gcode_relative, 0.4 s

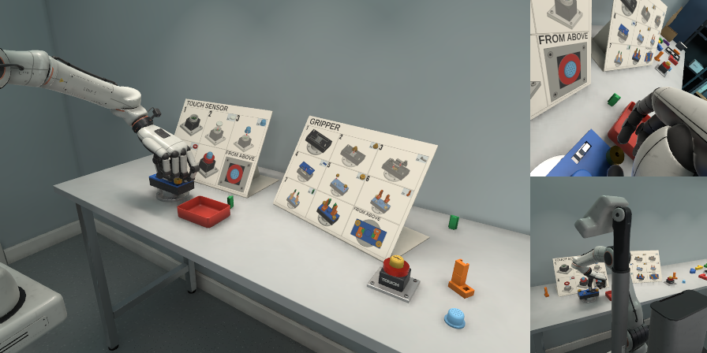R 609 -92 69, 1 -5 -100, 9 -99 5, 19, tips 22 38 155, 26 94 156, 9 61 97, -14 59 85, -31 58 77. Base. Camera -186 -874 521, 80 47 -37, 50 -87 -1

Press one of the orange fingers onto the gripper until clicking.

G91 G1 X1.4 Y1.6 Z7.4 A0.6 B0.4 C-0.5 S17.9
M100 (index) -1.2 -0.2 0.0
M100 (middle) -0.5 0.7 4.3
M100 (ring) 0.2 0.1 7.0
M100 (little) 0.9 -2.5 6.5
